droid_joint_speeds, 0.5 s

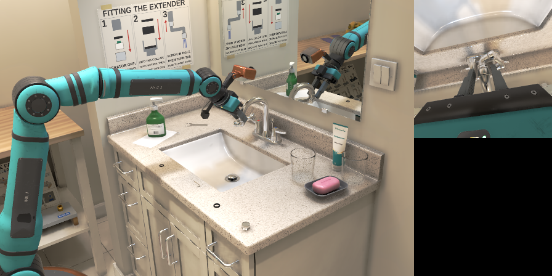R joints -38 12 89 11 40 -16, 719 551 128, 43 49 -76, -75 67 1, 35. Base. Camera 927 -971 733, -20 89 -41, 98 19 -6

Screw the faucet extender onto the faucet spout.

[-0.22, 0.03, -0.01, -1.20, 0.15, 1.79, 0.68, 0.000, 0.000, 0.000]
